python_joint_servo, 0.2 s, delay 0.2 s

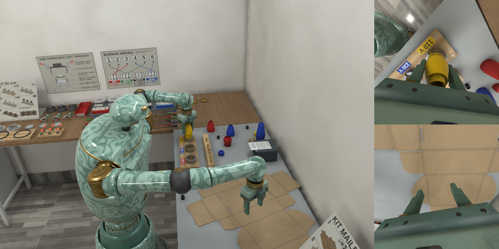R joints 113 5 -107 37 -105 105 -140, 682 -117 109, 0 0 -100, 68 73 0, 66. L joints 103 117 -88 129 126 -110 7, 280 504 83, 0 0 -100, 65 76 0, 51. Torso joints 210. Base. Camera 658 -1068 1045, -20 84 -49, 98 20 -6
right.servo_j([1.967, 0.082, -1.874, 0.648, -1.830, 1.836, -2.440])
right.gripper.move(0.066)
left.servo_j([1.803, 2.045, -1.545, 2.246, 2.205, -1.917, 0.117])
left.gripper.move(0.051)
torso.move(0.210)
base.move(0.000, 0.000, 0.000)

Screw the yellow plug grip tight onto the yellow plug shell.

right.servo_j([1.986, 0.094, -1.872, 0.673, -1.830, 1.842, -2.430])
left.servo_j([1.944, 2.047, -1.613, 2.247, 2.254, -2.041, -0.770])
left.gripper.move(0.041)
torso.move(0.205)
